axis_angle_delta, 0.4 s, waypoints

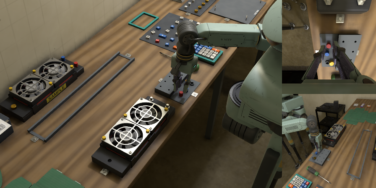R 538 -154 50, 0 0 -100, 100 6 0, 22. Base. Camera 20 813 1025, 43 -59 -68, -80 -60 1

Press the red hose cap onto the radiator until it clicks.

position: -0.1 0.1 -1.9
base: 0.0 0.0 0.0
